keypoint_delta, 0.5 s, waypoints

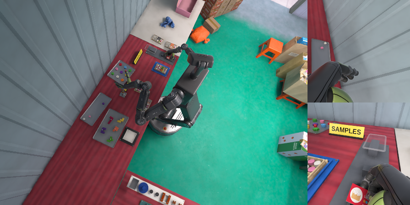R 403 1752 1145, -27 82 -50, -91 -4 42, 20, tips 17 21 107, 17 69 108, 6 44 73, -10 40 65, -21 39 58. L -68 1337 668, -59 18 79, 68 -42 60, 96, tips 15 12 123, 21 -106 124, 4 -106 125, -13 -107 122, -28 -104 102. Base. Camera 1761, 13 93 33, 99 -14 0

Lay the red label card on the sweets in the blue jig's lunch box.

R500500496505500497497499500t499498500i499505500m500500502r500500501l500500501 L500500500 B500500500
